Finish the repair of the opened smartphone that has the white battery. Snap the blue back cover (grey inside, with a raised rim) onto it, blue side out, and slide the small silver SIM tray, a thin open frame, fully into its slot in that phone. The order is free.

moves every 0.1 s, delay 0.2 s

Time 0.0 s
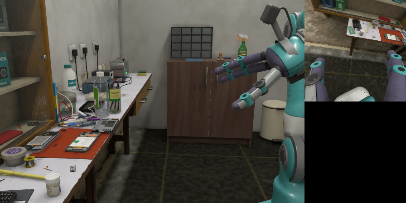C514 R533519370415551513502478598106t500437622i510562623m490562623e591497427

hold
R500498500
R500493500e500493500
R500486500e500485500
R500480500e500479500
R500475500e500478500
R500473500e500478499
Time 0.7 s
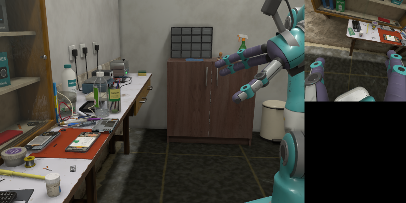C514 R533515370415551513502478598106t500437622i510562623m490562623e591494427

R500475500e500478500
R500478500e500478500
R500479500e500478500
R500479500e500478500
R500478500e500478500
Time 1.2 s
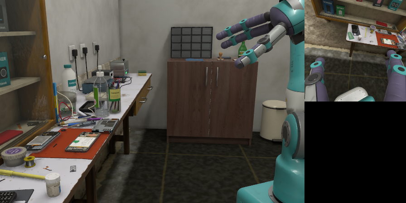C514 R533502370415551513502478598106t500437622i510562623m490562623e591483427

R500478500e500478500
R500478500e500478500
R500478500e500478500
R499478500e500478500
R499480500e500478500
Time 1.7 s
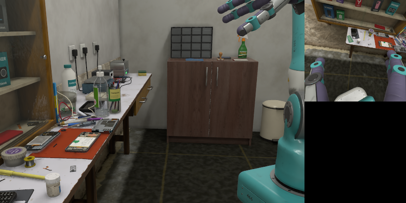C514 R533490370415551513502478598106t500437622i510562623m490562623e591471427

R500485500e500478501
R500491500e500486501
hold
hold
R497502504501501498500t500501500i500499500m500499500
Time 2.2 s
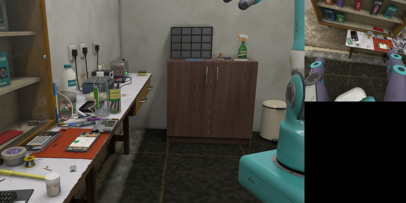C514 R533483370415551513502478598106t500437622i510562623m490562623e591460427

R494506508502502495500
R488511515503504491500t500504501i500497501m500497501
R483516521504505488500t500503500i500497500m500497500
R477521528504507485500t500502501i500498501m500498501
R474525532502508483500t500506502i500496501m500496501
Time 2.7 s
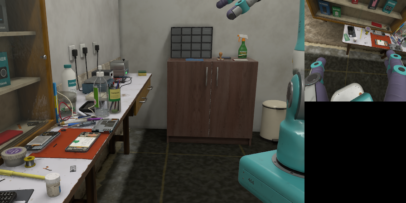C514 R529486375421558518504475597106t500439623i510561624m490561624e595461426

R472527535499509484500t500502500i500500499m500500499
R472527536496508486500t500503500i500498500m500498500
R472527536494507488500t500499498i500500499m500500499
R472527535492506491500t500502498i500497499m500497499
R472527536491506494500t500502499
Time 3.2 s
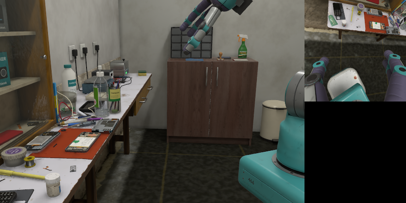C514 R516500392443577527510474596099t500444624i510557624m490557624e605459413

R472527536490505496500t500504500i500496500m500496500
R472528536490505499500t500503500i500495500m500495500
R473528536490505502500t500503500i500495500m500495500
R473528536491504504500t500502500i500496500m500496500
R473528536492504506500t500502500i500495500m500495500
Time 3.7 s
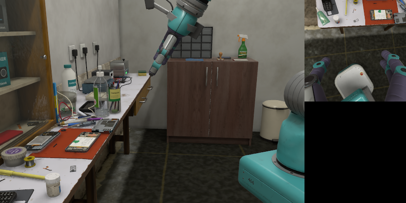C514 R503513408452586519516488598091t500447622i510552623m490552623e596456400

R473528536494505507500t500503500i500495500m500495500
R474528535496505507500t500503500i500495500m500495500
R475527533499504507500t500503500
R477526531500504507500t500503500i500496500m500496500
R478524528502505507500t500504500
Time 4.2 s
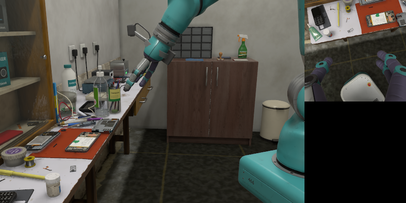C514 R489527426445583512525503597079t500451622i510545623m490545623e579456403

R479523526503505506500t500504500i500496500m500496500
R480521523505504505500t500504500
R482520522505504504500t500504500i500497500m500497500
R486515516505503503500
R490511511504503503500t500503500
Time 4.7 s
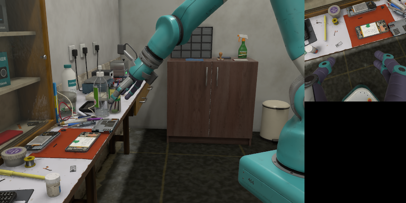C514 R477540443438576520533502594069t500457622i510540623m490540623e564460410

R493508509503502502500i500497500m500497500
R492507508503501502500i500499500m500499500
R492508509503502501500t500502500i500497500m500497500
R489512513505503501500t500501500i500499500m500499500
R484517520508505501500t500502500i500498500m500498500
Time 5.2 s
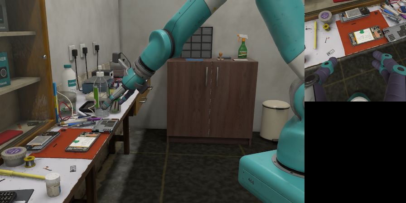C514 R472545448436572527536498593063t500460622i510538623m490538623e556463413

R480520524511507500500t500506500i500495500m500495500
R480521525512507499500t500504500i500496500m500496500
R478523527513508499500t500500499i500499500m500499500
R476524529514509499500t500504500i500496500m500496500
R476523527514509499500t500502500i500498500m500498500
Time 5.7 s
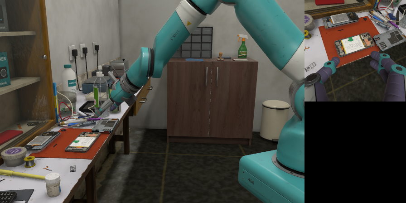C514 R463555460439566544545483588054t500465622i510533623m490533623e544471417

R479520524513508499500t500503500i500497500m500497500
R485515518510506499500t500502500i500499500m500499500
R490510511507504499500t500503500i500497500m500497500
R495504505504502500500t500501500i500499500m500499500
Ri500501500m500501500
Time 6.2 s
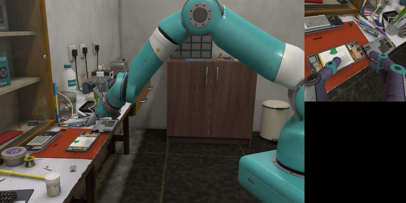C514 R453565473448556564556465575049t500468622i510531623m490531623e529488420

R499500500i500501500m500501500
hold
R499501501
R497502504
R494504510
R488508519
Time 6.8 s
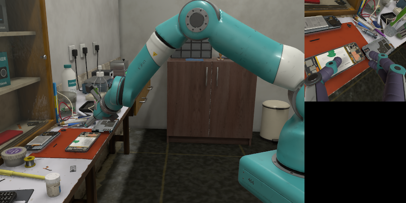C514 R452566474449554566557463574048t500468622i510531623m490531623e527490420

R482513528
R478516534
R477517536
R479516533
R482514528
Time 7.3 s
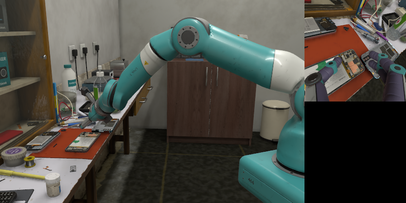C514 R445571485449555566557463574048t500468622i510531623m490531623e524501426

R487510518
R492507510
R496503504
hold
hold
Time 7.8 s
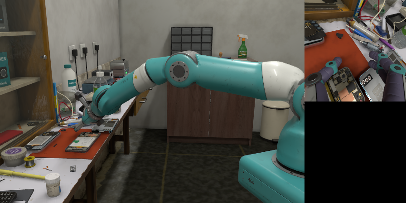C514 R437577496449555566556463574048t500468622i510531623m490531623e521520432

R500500500
hold
R500502501500501500500
R501504501
R502506500
R505506499
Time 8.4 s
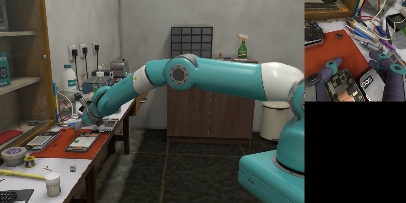C514 R437578497449554566557463574048t500468622i510531623m490531623e521522433

R508504499500502500500
R511502498500504500500
R513501497500506500500
R515500496500507500500
R515500495500507499500
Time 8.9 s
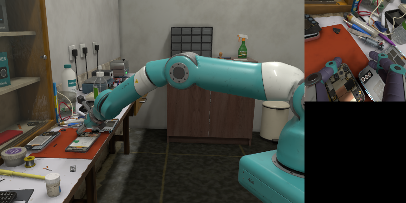C514 R439580497450554568559464572048t500468622i510531623m490531623e521520432

R515500495500507499500
R515501494500507499500
R514501494500507500500
R514501493500507500500t500501500
R514501492500507499500
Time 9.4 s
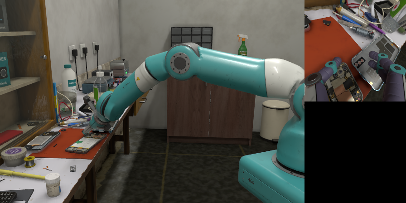C514 R447580495460554574568464564048t500468622i510531623m490531623e521514430

R514501491500507499500
R513501491500507499500t500501500
R513501490500507499500
R513501489500507499500
R512502489499507499500
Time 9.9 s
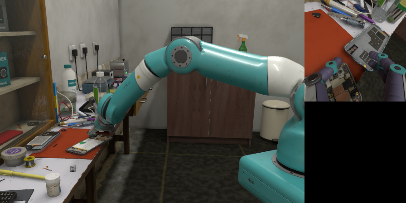C514 R454580491469554578575464555048t500468622i510531623m490531623e521510427

R511502489499507499500
R511501489500507499500
R510501489500506499500
R506501491500504499500
R503500495499502499500
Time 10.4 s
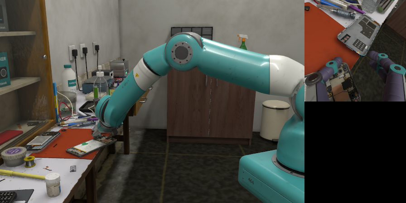C514 R460580487480554582582464544047t500469622i510531623m490531623e520508424

R500495499499501499500
R499489501t500498500
R498485501
R499487501t500499500
R500493501
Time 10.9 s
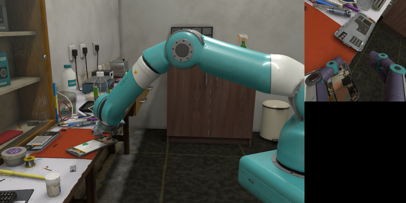C514 R462578485484554582584464541047t500469622i510531623m490531623e520506422

hold
hold
hold
R499499499502498500500i500501500m500501500
R499498497504496500500t500498500i500502500m500502500
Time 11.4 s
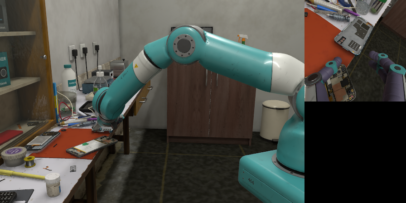C514 R461574485484555582583463541048t500468622i510531623m490531623e521504422

R499496496506494500500
R498495495509491500500t500497500i500503500m500503500
R497495493511487500500
R497494492511485501500t500497500i500504500m500504500
R497494491509483502500i500503500m500503500
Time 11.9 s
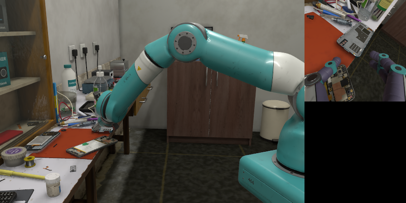C514 R461572484476547585580460545051t500466622i510532623m490532623e521502421

R497494492507482503500t500496500i500504500m500504500
R496495492505482504500t500497500
R496496492503482505500t500496500i500503500m500503500
R496496493500482506500
R497497493498482507500t500497500i500504500m500504500
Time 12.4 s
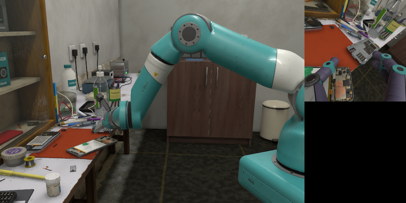C514 R459569480450533580566455560060t500462622i510537623m490537623e524497422

R497498493496482507500i500503500m500503500
R496498492495482507500t500497500i500504500m500504500
R496499493493481507500
R496500493492481507500t500496500i500503500m500503500
R496501493491482506500
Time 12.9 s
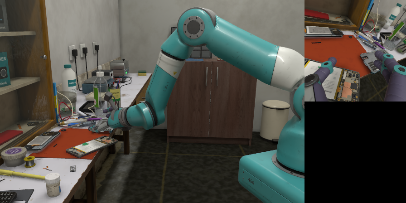C514 R456568475424528559549465580068t500458622i510541623m490541623e528494428

R496501493491482505500t500497500i500503500m500503500
R496502493491481504500t500498500i500503500m500503500
R496503493492480504500t500497500i500503500m500503500
R496504493492480503500t500497500i500503500m500503500
R496504493493479501500t500497500i500503500m500503500
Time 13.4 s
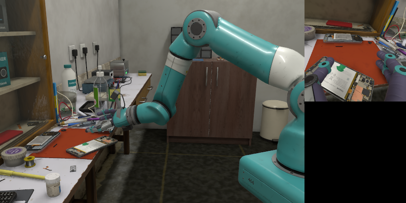C514 R454568471407527527523482596076t500454622i510545623m490545623e533495437

R496505493494479499500t500497500i500503500m500503500
R495506493496479498500t500497500i500503500m500503500
R495506492499479496500t500497500i500503500m500503500
R495506492501478494500t500497500i500504500m500504500
R495507493503479492500t500497500
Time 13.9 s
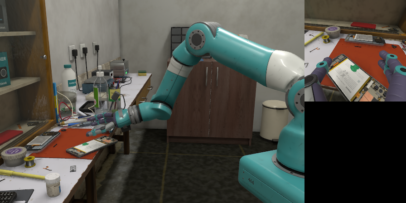C514 R452570467404527490487494599084t500450622i510549624m490549624e535503446

R496508493506480490500t500497500i500503500m500503500
R496508493507482490500
R496507494507485491500t500498500i500502500m500502500
R497505496506490493500
R499503497505494495500
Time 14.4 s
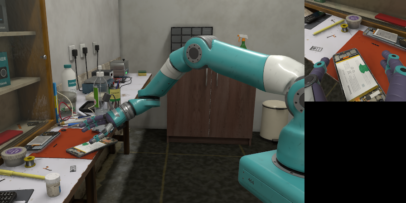C514 R450574462418541460452492588093t500445622i510554624m490554624e534511449

hold
hold
hold
R499503500500498500500t500501500i500501500m500501500
R499506500500497500500t500505501i500498501m500498501
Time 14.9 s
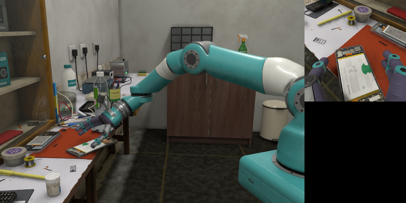C514 R449576461426550455443490582096t500444622i510555624m490555624e533514449

R499510501500495500500t500504500i500498500m500498500
R500511501500495500500t500504500i500496500m500496500
R500511501500495500500i500497499m500497499
R500509500t500502499i500497499m500497499
R500506500500498500500t500502500i500497500m500497500
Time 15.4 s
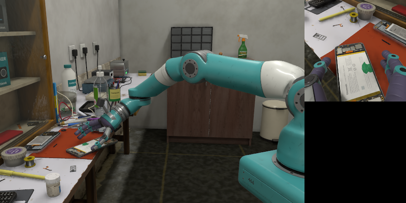C514 R449580461429550450438490578090t500448623i510553624m490553624e532521450

Rt500502500i500495500m500495500
Rt500502500
Rt500501500i500500499m500500499
Rt500504500i500497500m500497500
Rt500509501i500493501m500493501
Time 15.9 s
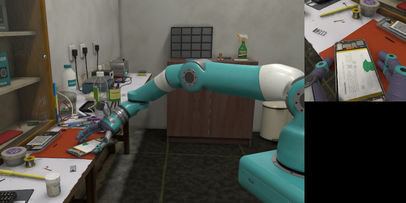C514 R449582461431550448436490576080t500452622i510546623m490546623e532527450

Rt500513501i500489501m500489501
Rt500499500i500499500m500499500
Rt500501500i500499500m500499500
Rt500506500i500498500m500495500
Rt500510500i500494500m500492500
Rt500508500i500495500m500494500
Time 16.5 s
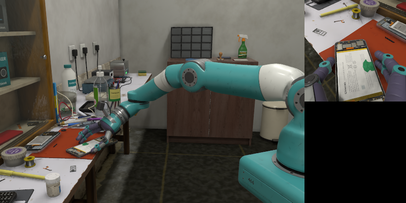C514 R449582461431550448436490576071t500456623i510541624m490542624e532526450

Rt500508499i500495499m500492499
Rt500506500i500499500m500493500
Rt500504500i500501500m500495500
Rt500502500i500503500m500496500
Rt500502500
Rt500501500i500503500m500497500
hold
Rt500501500i500501500m500499500
Rt500501500i500499500m500499500
Rm500501500
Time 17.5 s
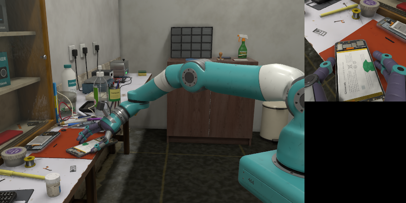C514 R449582461431550448436490576069t500456622i510537623m490542623e532527450

Rm500499500
Rt500501500m500499500
Rm500499500
hold
Rt500505500i500498500m500497500
Rt500509500i500495500m500495500
R499500500500502501500
R498500500500506501500t500508500i500496499m500494500
R498500501500511500500
R497500501500515500500t500507500i500499500
R496502501500518500500
R496503501500519500500t500504500
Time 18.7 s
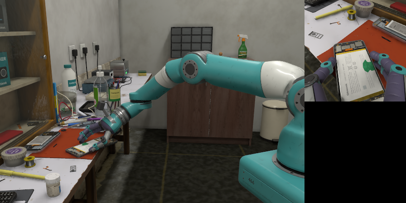C514 R448582461427550453442490581063t500459622i510532623m490540623e532521450

R496502501500519499500t500505500m500498500
R495503501501519499500t500505500i500501500m500499500
R495503502501520500500
R495502502500520500500
R495503502500520500500t500506501
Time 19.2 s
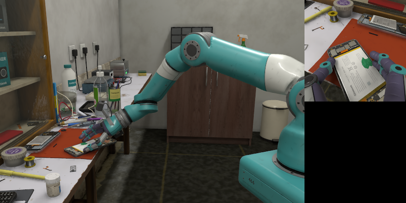C514 R447581462415550480472490595064t500456621i510532623m490538623e532508445

R494503502501520500500i500501500
R495503503500521499500m500499500
R494503503500521499500
R495503503501521500500
R495503503501521500500
